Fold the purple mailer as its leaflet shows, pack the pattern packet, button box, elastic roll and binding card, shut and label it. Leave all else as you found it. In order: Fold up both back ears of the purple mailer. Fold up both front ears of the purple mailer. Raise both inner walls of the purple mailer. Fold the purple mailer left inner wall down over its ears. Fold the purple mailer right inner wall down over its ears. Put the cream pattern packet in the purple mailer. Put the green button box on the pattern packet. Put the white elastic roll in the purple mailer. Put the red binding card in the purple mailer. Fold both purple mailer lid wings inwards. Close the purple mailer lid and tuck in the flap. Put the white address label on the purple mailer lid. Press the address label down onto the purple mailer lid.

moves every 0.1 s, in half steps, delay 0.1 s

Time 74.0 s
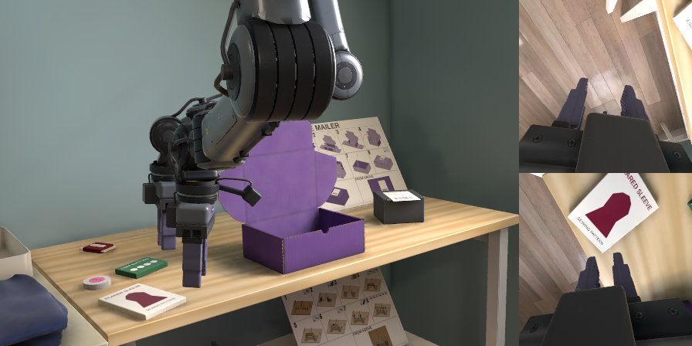C510 R452582526493600498462499593015e539504553 L472582479492600499509501600054e506500398

R419514538504468497500 L466514587499536494500
R425526535503468495500 L469524580499536494500
R432542530503468495500 L474540570499536496500
R442558526503466495500 L476558559499534496500
R453572522502468498500 L480574550499534494500
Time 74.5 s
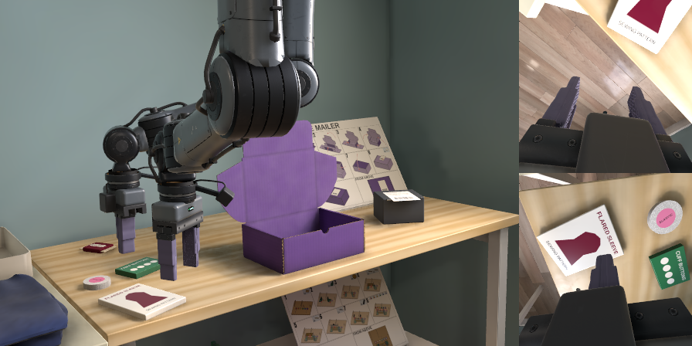C510 R430588535498600499436499577000e517506551 L463588501497600500543502590068e499506422

R461574519502470498500 L483576544501532494500
R479546510502482498500 L492546524502520498500
R494514503 L499514504
hold
L502500498500500500500
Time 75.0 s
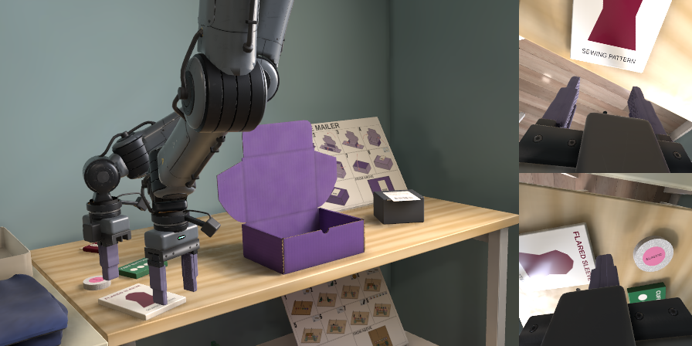C510 R422602539500600500421500561000e500503553 L459602510500600500562500579068e491505436

hold
hold
hold
R500498500
hold
hold
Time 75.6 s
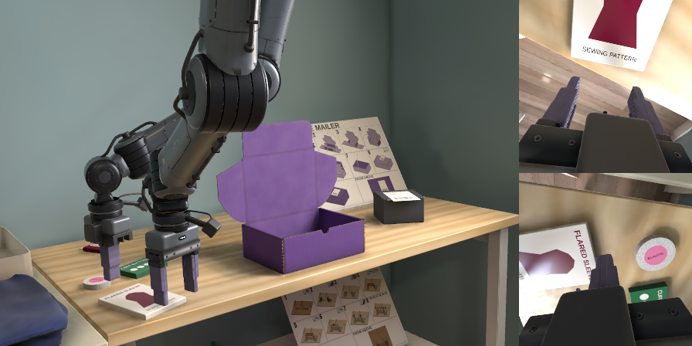C510 R422602539500600500421500562000e500503553 L460602510500600500562500579068e491505436

hold
R500532500 L496532501500502500500
R500556500500502500500 L492558499
R501540496 L489540504500502500500
R507512493 L489510508
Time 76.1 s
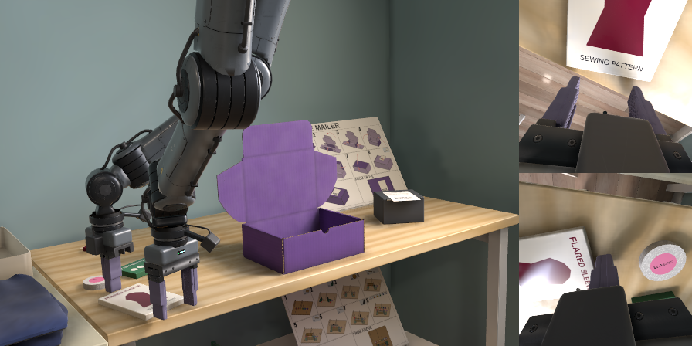C510 R422609539500600500422500562000e496502552 L458609510500600500562501578068e489505440

R512502490 L490500510
R513500492 L489500508
hold
R503500495 L495500505
R503500495
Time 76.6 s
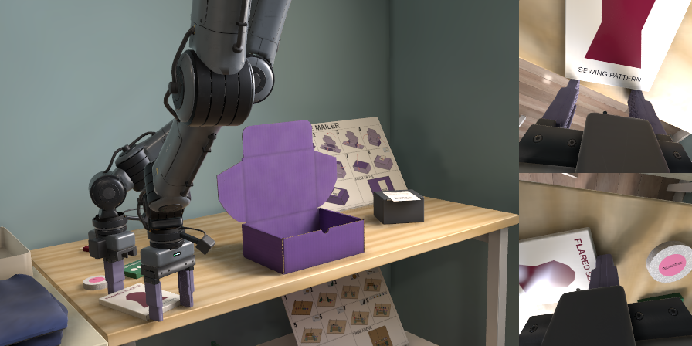C510 R424610538500600500422500563000e497502552 L457610512500600499563500578068e487504444

hold
R505496495 L494496503
R505480495 L496476503
R507456495 L498452502
R507428495 L498426502
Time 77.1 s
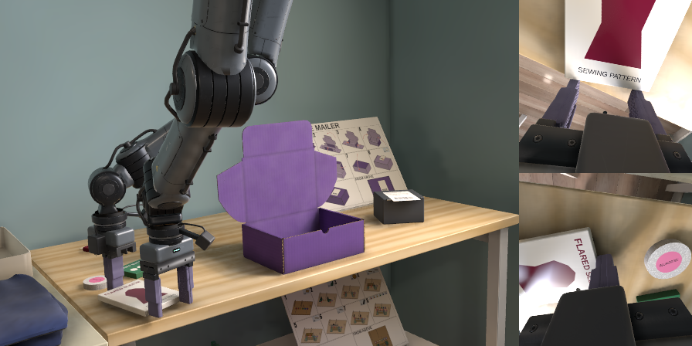C510 R424606538500600501422499563000e499503552 L457607511500600499563501578068e487504442

R507410495500502498500 L496408501502502500500
R513416494498512498500 L492412487502512500500
R521434490498522498500 L489428473502524502500
R528458485498530498500 L486454464500532502500
R529478483500534498500 L483474460500534500500
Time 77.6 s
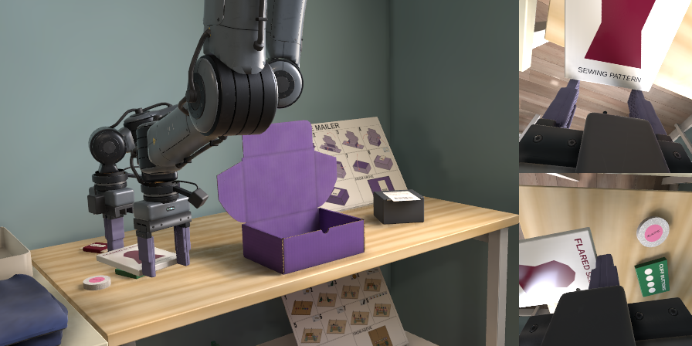C510 R427586537499600500430499571000e512505552 L456586507500600500572500570068e493506431

R531490482500536498500 L483486460502536500500
R531494480498536498500 L483492462502536502500
R533498478498536498500 L481496463502536502500
R533500478498536498500 L480496465502536500500
R532500476500536498500 L480496467500536500500e486498480
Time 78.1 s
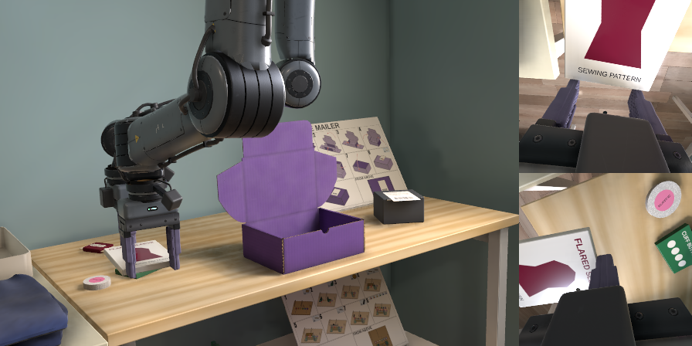C510 R435583533499600500462499592000e522506550 L451584494501600499592500538068e495505421

R534500474500534498500 L482498469500536502500
R532498472498534498500 L479498471502536502500
R533500470498536498500 L481498473502536500500
R533498468498536500500 L481498475502536500500
R533498466498536500500 L480498477502536502500
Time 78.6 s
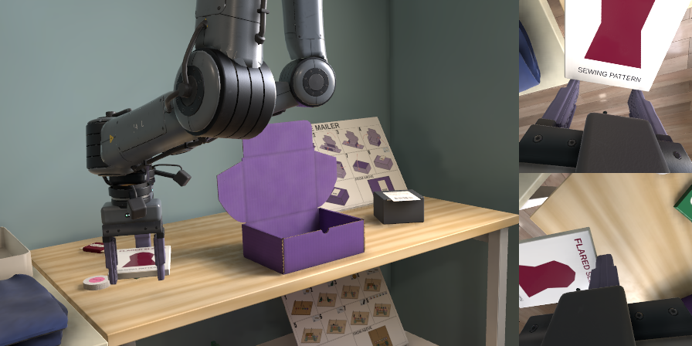C510 R443584527500600501491499600000e527506549 L447584486500600499600500509068e492505417

R533500466498536498500 L482498479502536502500
R529498467498532498500 L482498481502534500500
R518498477500520500500 L490498490502520500500
hold
hold
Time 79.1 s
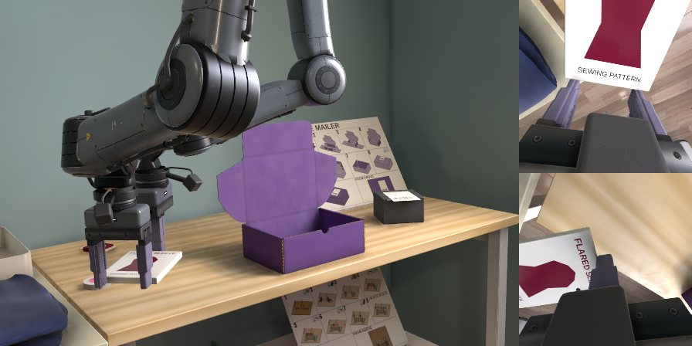C510 R450584521500600501518499598000e532505548 L443584480500600499599500483068e487504413

L499498506500500500500
R499498494
hold
hold
B500500499
L501498506 B500499497
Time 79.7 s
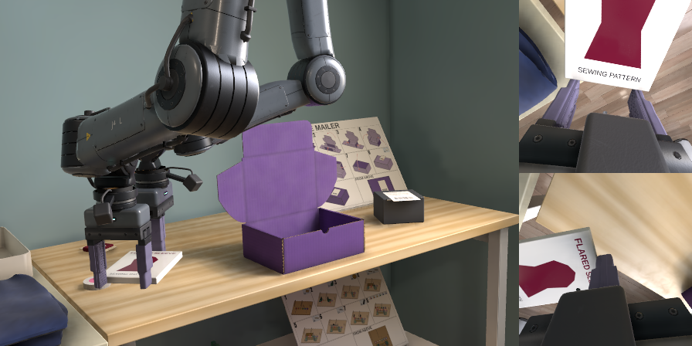C510 R450584521500600501518499598000e531505549 L443584480500600499598499482068e487504414

B500498494
B499498491
B499498489
B499497488
B499496486
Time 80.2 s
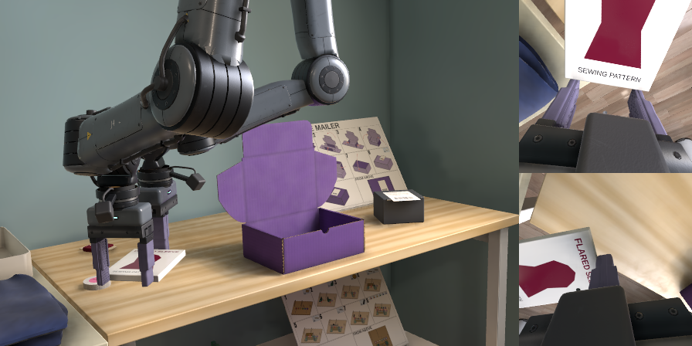C510 R452584524500600501521499598000e533505549 L443584483500600499598499479068e485504415

B499496484
B499496484
B498496484
B498497484
B499497484
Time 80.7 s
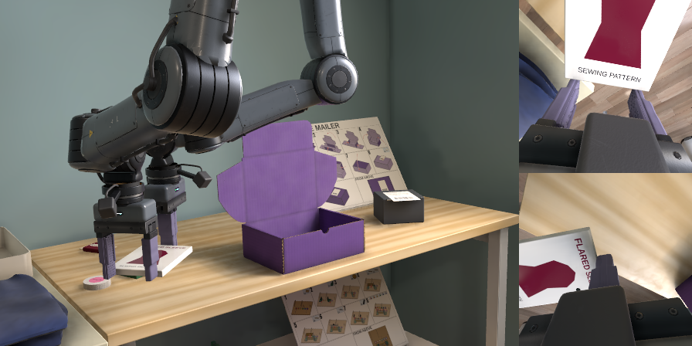C510 R455584530500600501526499596000e538505550 L444584490500600499596500474068e482504420

B499496485
B499496487
B499497488
B499498490
B500499493
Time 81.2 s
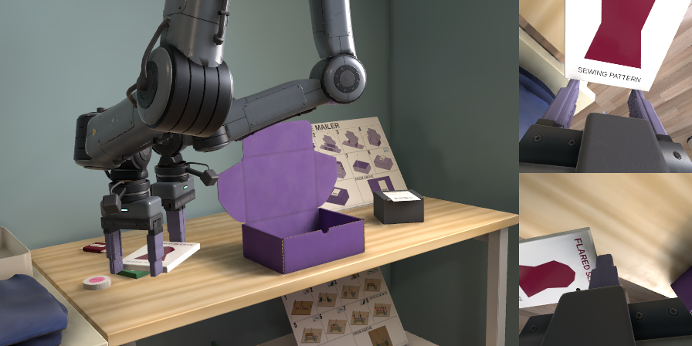C510 R458584535500600501532499595000e543505551 L445584495500600499595499469068e480504424

B500499496
hold
B500500499
B500499497
B499499494
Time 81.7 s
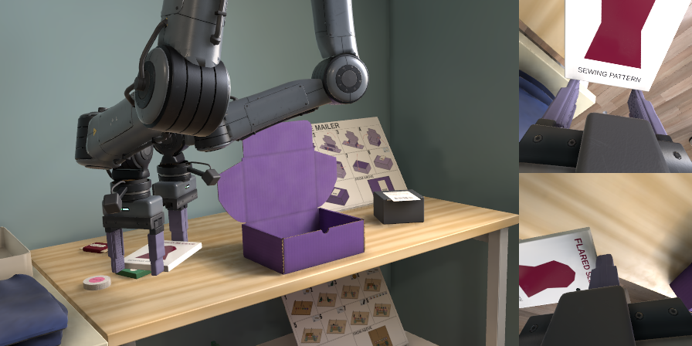C510 R459584536500600501533499594000e544505551 L445584497500600499595499467068e479504425

B499498491
B499497489
B499497487
B499497485
B499496484
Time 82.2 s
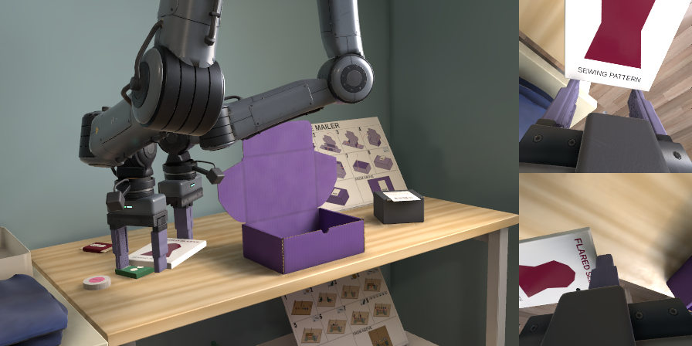C510 R462584540500600501537499593000e547505551 L447584501500600499593499463068e477504428

B499496484
B499496484
B498496484
B498496484
B499497485
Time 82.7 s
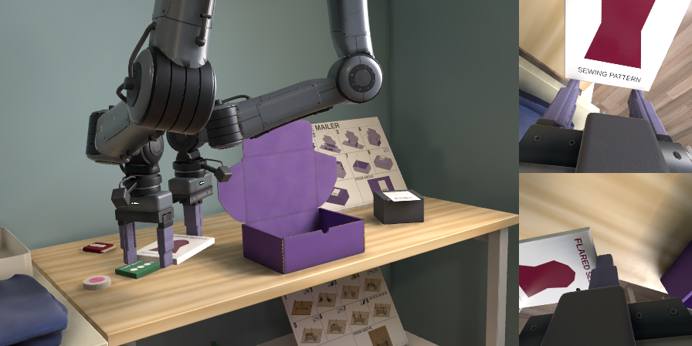C510 R467584546500600501543499590000e553505551 L449584508500600499590499457068e474504433

B499497487
B499497489
B499498491
B500499493
B500499496
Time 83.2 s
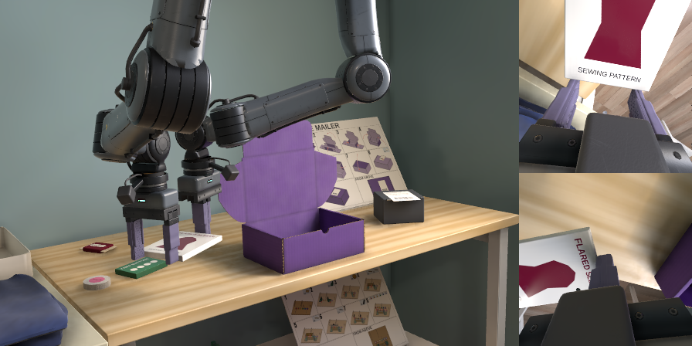C510 R470584549500600501546499589000e555505551 L450584512500600499589499454068e473504436

hold
B500500498
B500499496
B499498494
B499498491
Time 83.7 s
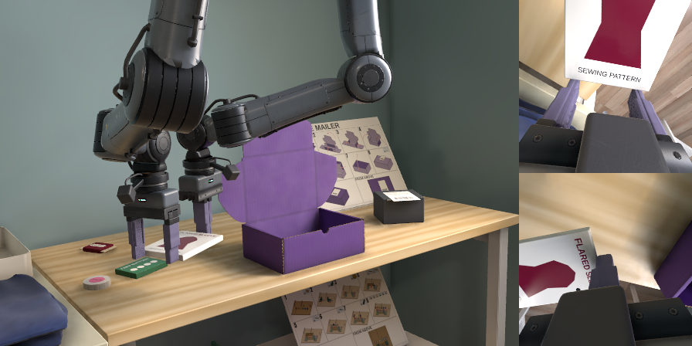C510 R470584550500600501547499588000e556505551 L451584513500600499588499453068e472504437

B499498489
B499497487
B499496486
B499496484
B499496484
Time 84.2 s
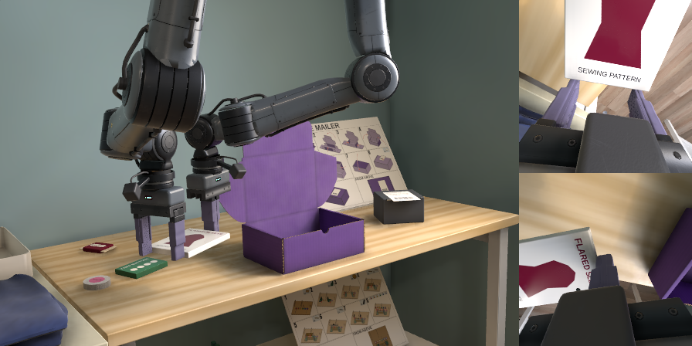C510 R475584554500600501552499585000e561505551 L453584519500600499585499448068e471504441

B499496484
B499496484
B499497484
B499497485
B499497487
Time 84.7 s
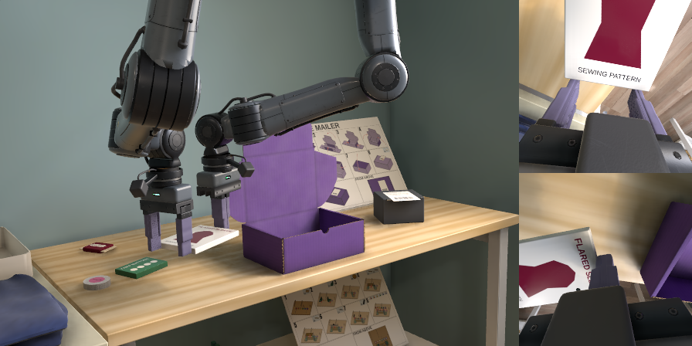C510 R480584558500600501557499582000e565505550 L456584524500600499582499443068e469504445

B499497489
B499498491
B499499494
B499499496
hold
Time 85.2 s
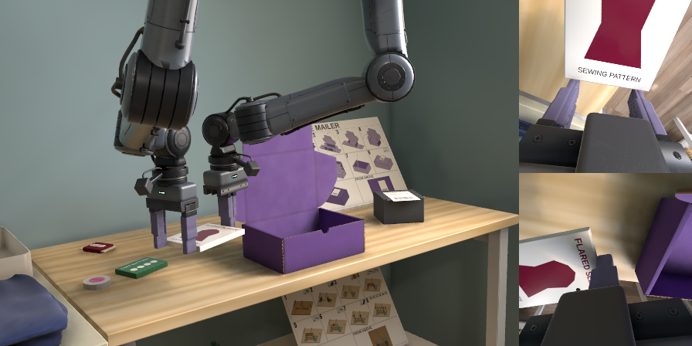C510 R483584561500600501559499580000e568505550 L458584527500600499580499441068e468504448

B500499498
B500499496
B500499493
B500498491
B499497489
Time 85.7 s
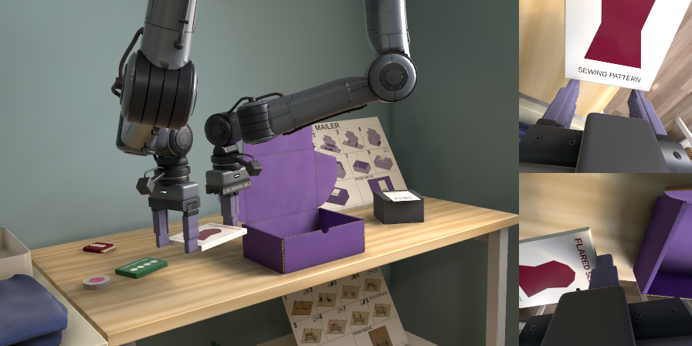C510 R484584562500600501561499579000e569505549 L459584529500600499579499439068e468504450

B499497487
B499497485
B499496484
B498496484
B498496484
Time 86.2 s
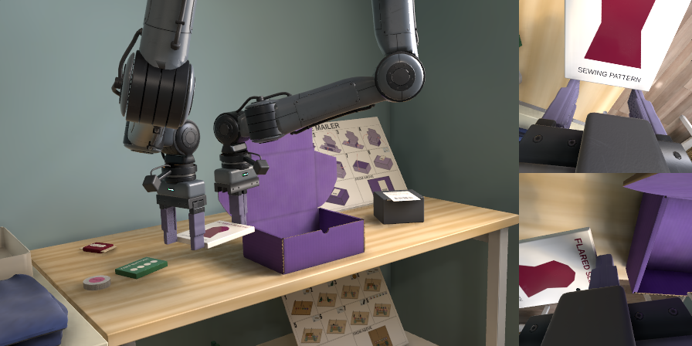C510 R489584566501600501565499576000e573505548 L462584534500600499576499435068e467504454

B499496484
B499496484
B499497486
B499497487
B499497489
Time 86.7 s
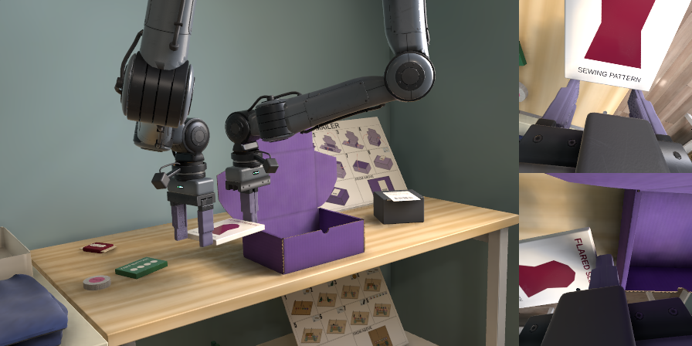C510 R495584569501600501569499572000e578505547 L466584539500600499572499431068e466504459

B499498492
B500499494
hold
B500500498
B499499498
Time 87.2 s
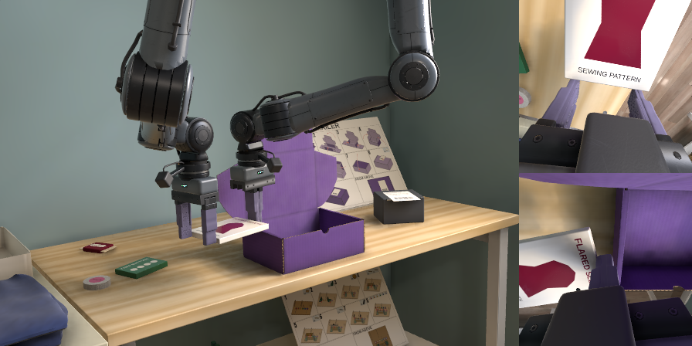C510 R497584571501600501571499570000e580505546 L467584541499600499570499429068e466504462

B499499496
B500498493
B500498490
B499497488
B498497487
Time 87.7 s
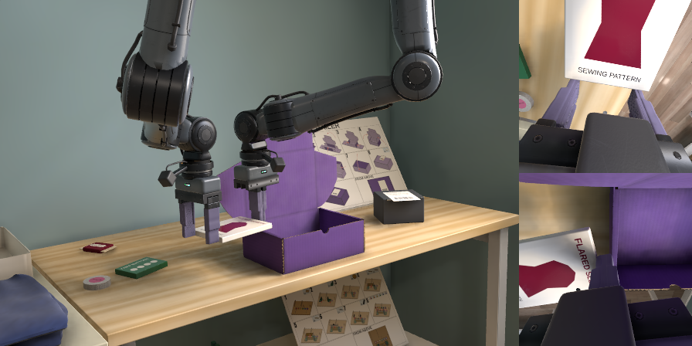C510 R500584572501600501573499568000e582505545 L470584544499600499568499427068e465504464

B499496485
B499496484
B499496484
B499496484
B499496484
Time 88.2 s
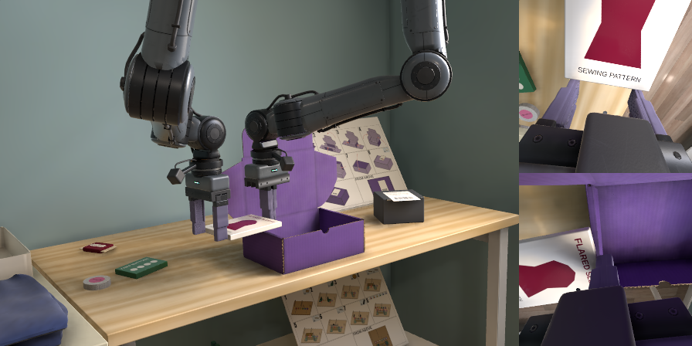C510 R506584575501600501577499564000e586505544 L474584548499600499564499423068e465504469

B498497484
B498497486
B499497488
B500497490
B500498492
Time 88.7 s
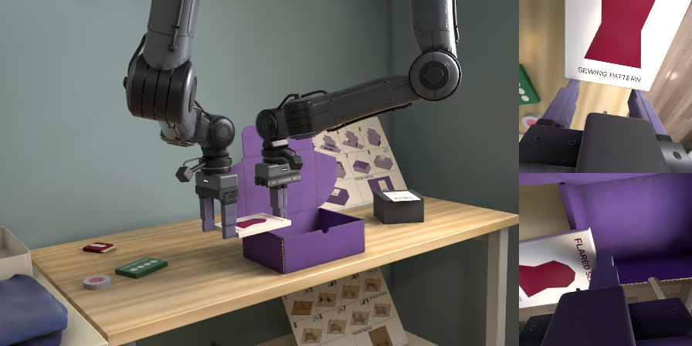C510 R512584577501600501580499560000e590505542 L478584552499600499560499420068e465504473

B499499494
hold
B500500499
B500499498
B500499495
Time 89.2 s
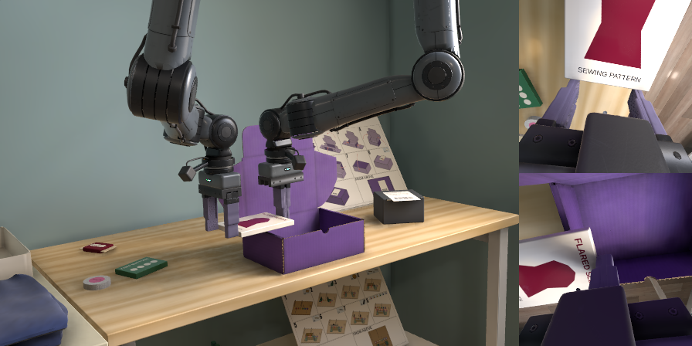C510 R513584578501600501581499559000e591505541 L479584553499600499559499419068e465504475

B499498492
B499498489
B499497488
B499497486
B499496485
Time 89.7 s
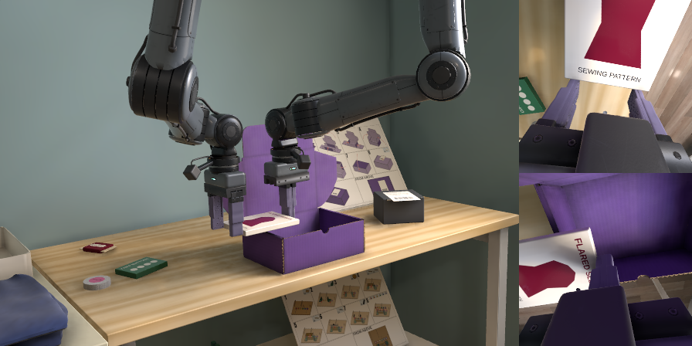C510 R518584579501600501583499555000e594505539 L483584556499600499555499417068e466504479

B499496484
B499496484
B499496484
B499496484
B499497485
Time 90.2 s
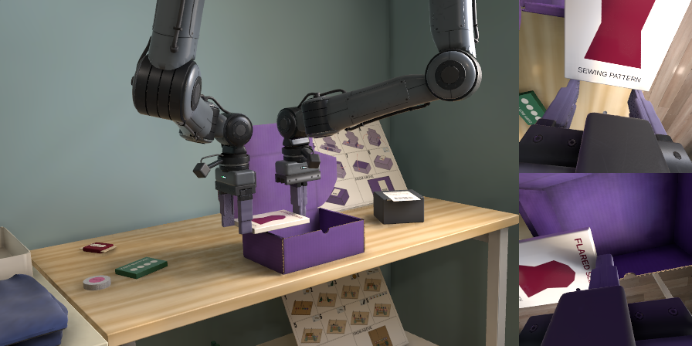C510 R525584581501600501587499550000e598505537 L488584560499600499550499413068e466504484

B499497486
B499497488
B499498490
B499498493
B499499495
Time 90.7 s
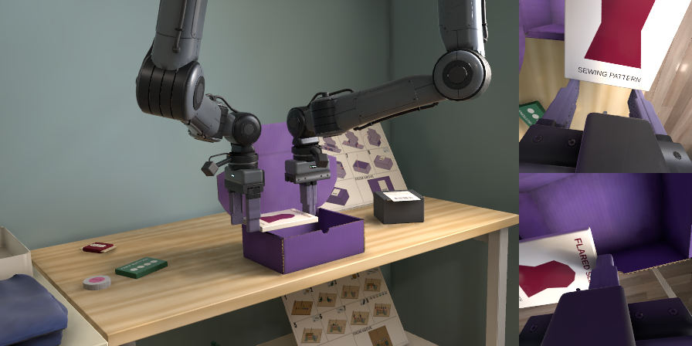C510 R529584582501600501589499546000e600505535 L492584563499600499546499411068e467504487

hold
B500500499
B500499497
B500498494
B499498491
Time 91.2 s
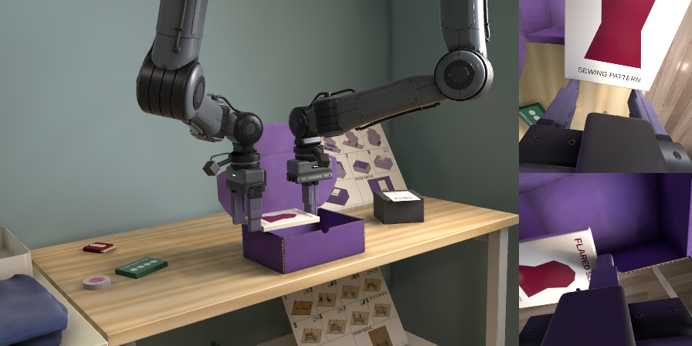C510 R530584582501600501589499545000e601505534 L493584564499600499545499411068e467504488

B499497488
B499497486
B499496485
B499496485
B499496484
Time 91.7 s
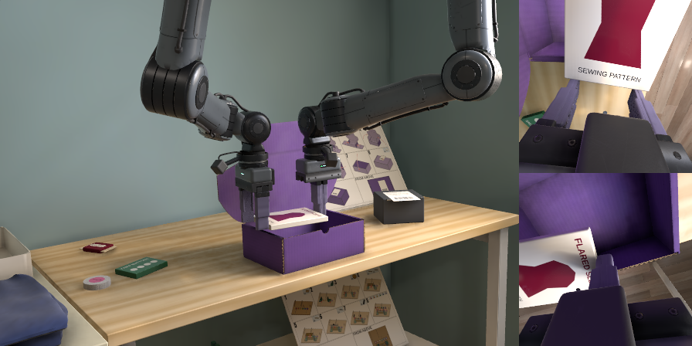C510 R536584583501600501591499541000e604505532 L498584566499600499541499409068e468504492

B499497484
B498497484
B498496485
B499496487
B500497489
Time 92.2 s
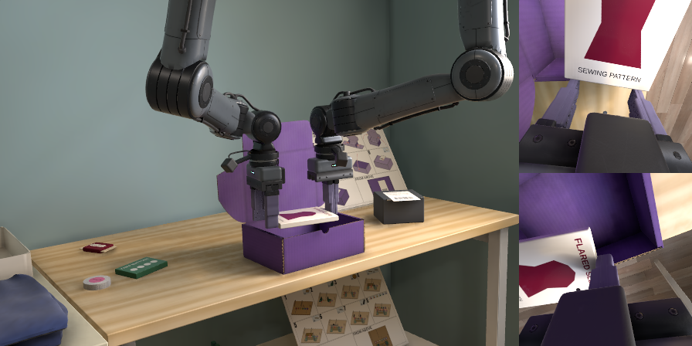C510 R543584584501600500594499535000e608505528 L504584569499600499535499406068e469504497

B500498491
B499499494
B499500497
hold
hold
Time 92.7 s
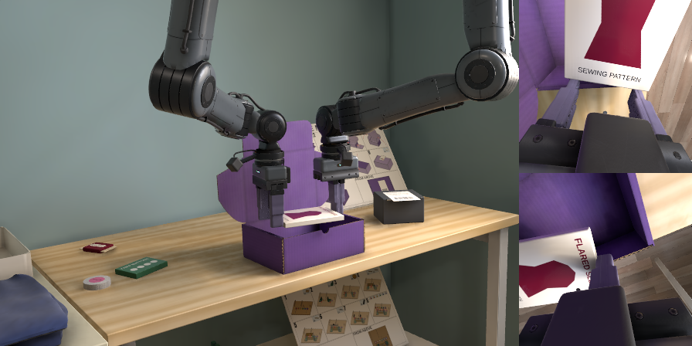C510 R545584584501600500594499533000e609505527 L506584570499600499533499406068e470504500

hold
hold
R489496538499484504500 L507494522503486497500
R482498576499470504500 L511496542503470497500
R479512588499468504500 L511512553503468497500
R483534572499472502500 L514534543501472496500
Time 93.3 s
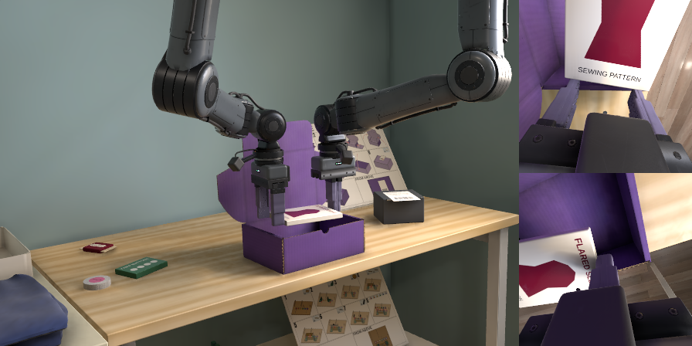C510 R544584595500600500589500546000e602506533 L506584576500600500546500411068e473504503

R486560540499482502500 L512558526501482498500
R492578516499492502500 L510576514
R492584499 L507582505
R492576497 L507576505
R492554497 L507554505
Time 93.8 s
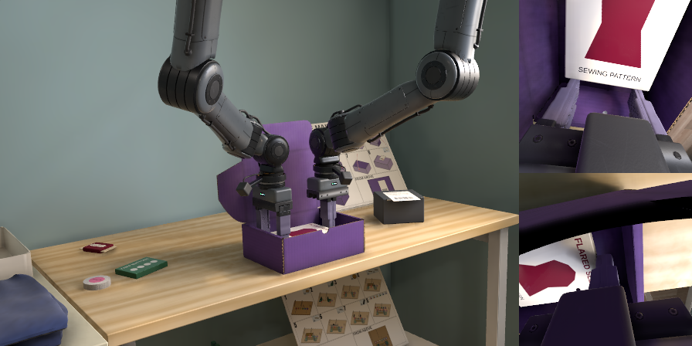C510 R542601603500600499584501555000e594505541 L507601580500600499555499417068e473503512

R493532495 L507530505
R493514495 L507512505
hold
R492500497
hold
R494500498 L507500505503500499524
R499500502 L500500500
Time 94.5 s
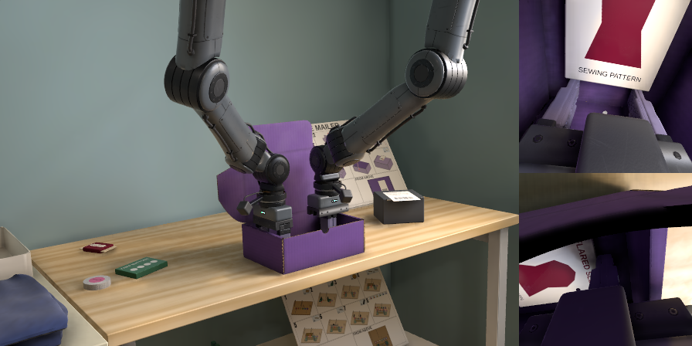C510 R542609603500600500584500555000e591504545 L507609580500600500555500416068e475502517

R506494506 L495492496
R508454507 L493456495
R507412505 L495418496
R508396503500498500500 L495400496
R520400505500494500500 L488404492500498500500
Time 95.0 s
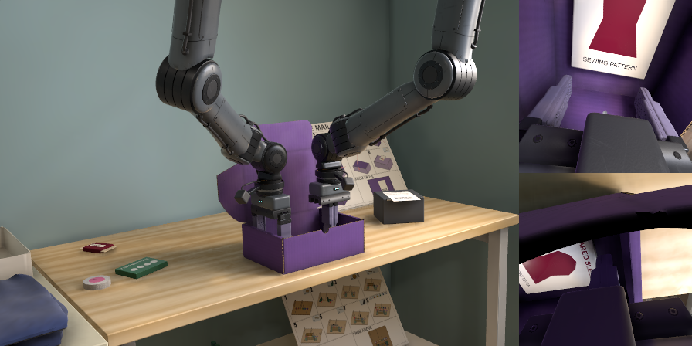C510 R543599604499600499583501555000e595505541 L507600580501600501555500416092e471503510

R551426512500482500500 L463432474500496500500
R585458517500470500500 L436462454498492499500
R603478521500464500500 L421486442498490499500
R606486523501464498500 L418498439499490502500
R608488525501464498500 L416504438499490502500
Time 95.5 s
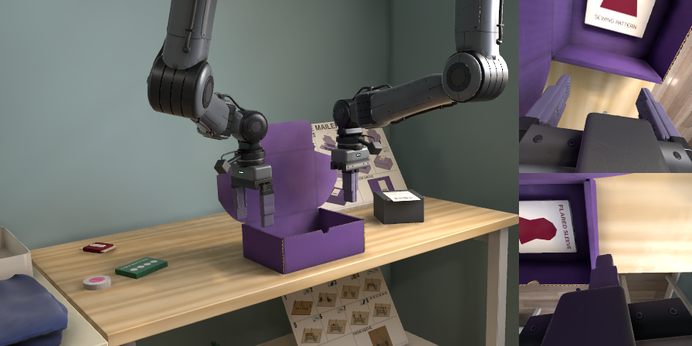C510 R563581608498600500568501573000e608506531 L492584569501600501560500420092e467503490

R600490523500464500500 L415504440500490500500
R561494513500478500500 L412502448500490500500
R520500503 L409502457498488499500
L407500486498488499500
L409498519500488500500
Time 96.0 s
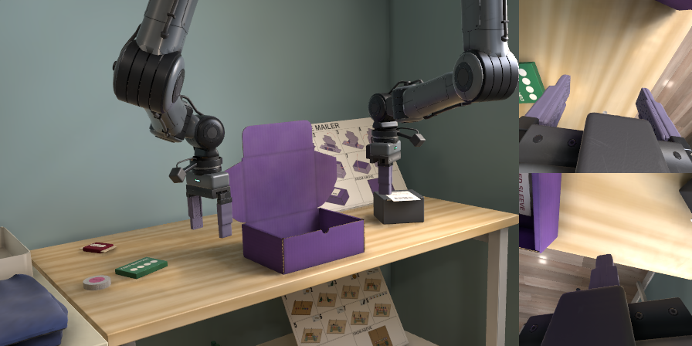C510 R580580612499600500552501585000e609506529 L471584556501600501567500426092e459499479

L417494549500488500500
L424496564500488500500
L428502572500488500500
L430514566499488502500
L431536552499488502500
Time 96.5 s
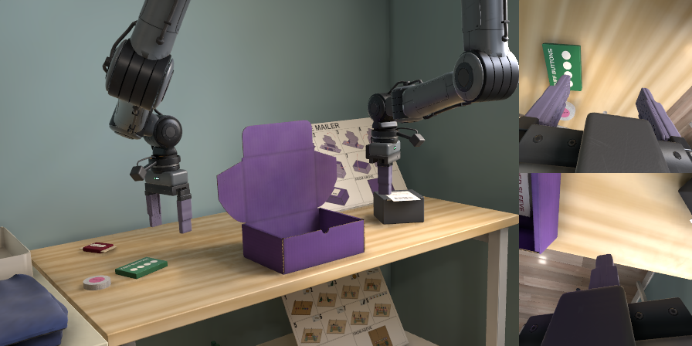C510 R580580612499600500552501585000e610506529 L446584571501600501576499435092e452497497

L435560534500488500500
L442576515500490500500
L453578502502490501500
L472552496501494503500
hold
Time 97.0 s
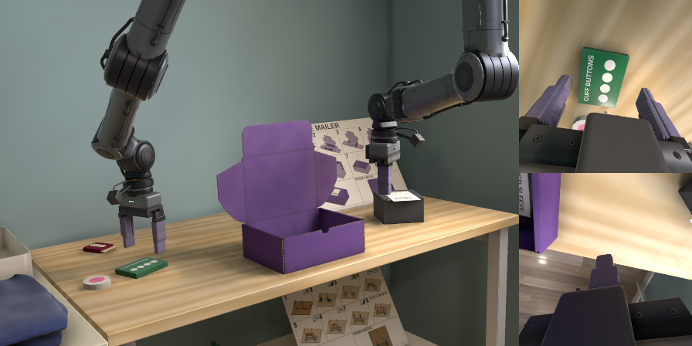C510 R580580612499600500552501585000e610506529 L431600577502600501582499442092e449495510

L498502499
hold
hold
hold
L501532498500498500500
L499558497
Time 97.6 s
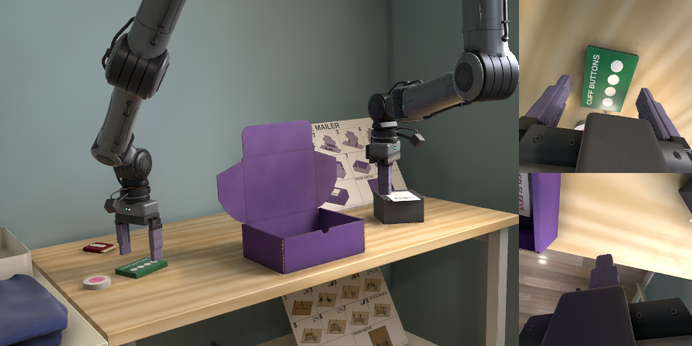C510 R580580612499600500552501585000e610506529 L430602577501600501582500443092e449494511

L500540500500498500500
L497512501
hold
hold
L499500497500500500460
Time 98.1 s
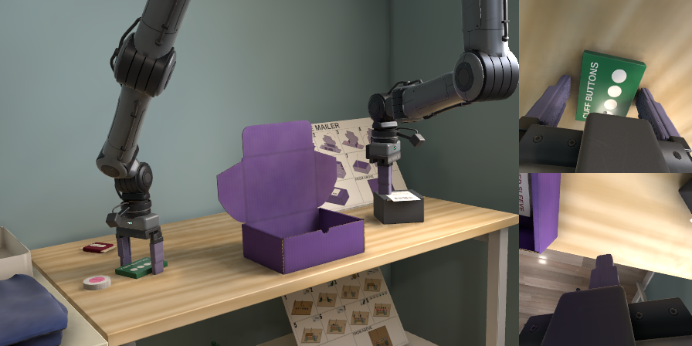C510 R580580612499600500552501585000e610506529 L430610577501600501583500444091e452494518

L499500497500500500460
L501500498500500500460
L500500500500500500460
L500500500500500500460
L502500501500500500490
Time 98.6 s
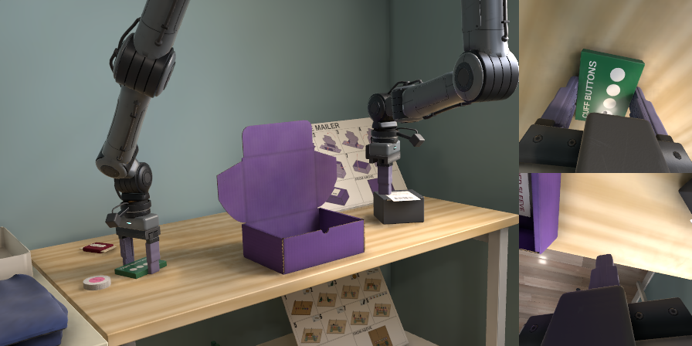C510 R580580612499600500552501585000e610506529 L430610576500600501583500444069e451494517

L502494501500500500490
L512460502501502498490
L522422504501504498500
L534406501500508500500
L546408497498510499500
